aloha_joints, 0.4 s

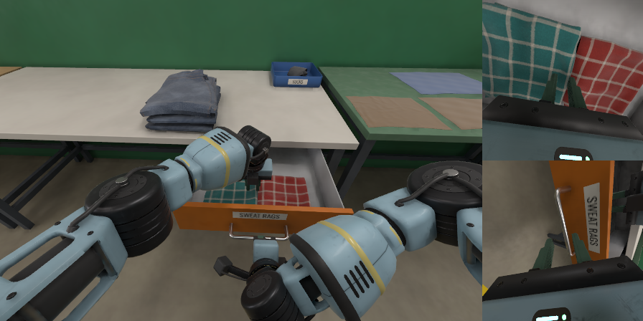R joints 113 15 -117 126 -155 97 33, 441 -50 741, 72 -3 -70, 70 -3 72, 36. L joints 108 -11 -87 32 -106 74 42, 656 -40 726, 14 -4 -99, -6 -100 4, 21. Torso joints 327. Base. Head 0 42. Camera 223 0 1234, 74 0 -67, 0 -100 0
[1.892, -0.194, -1.513, 0.563, -1.854, 1.295, 0.725, 0.19, 1.974, 0.266, -2.049, 2.197, -2.704, 1.689, 0.581, 0.33, 0.327, 0.000, 0.000, 0.000, 0.000, 0.733]

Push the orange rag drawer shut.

[1.916, -0.215, -1.498, 0.550, -1.840, 1.310, 0.725, 0.22, 1.974, 0.266, -2.049, 2.197, -2.704, 1.689, 0.581, 0.33, 0.327, 0.000, 0.000, 0.000, -0.003, 0.732]
